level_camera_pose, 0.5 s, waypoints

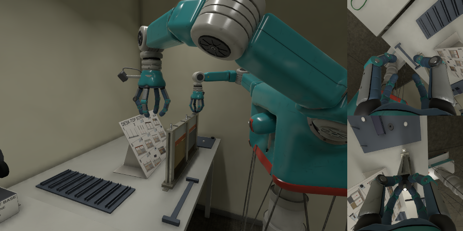R 155 200 1202, -1 100 1, 23 1 -97, 21, tips 0 -17 122, 17 0 123, 0 17 122, -17 0 123. L -66 104 576, 0 100 0, -96 0 28, 50, tips 0 32 123, 32 0 123, 0 -32 123, -32 0 123. Base. Camera 477, 1 19 98, 100 -3 0
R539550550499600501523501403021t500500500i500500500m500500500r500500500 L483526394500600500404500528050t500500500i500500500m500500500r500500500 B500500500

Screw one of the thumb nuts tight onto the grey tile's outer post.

R539550550500600501425500434006t500512494i480500488m500482490r519500490 L484526394500600500404500528050
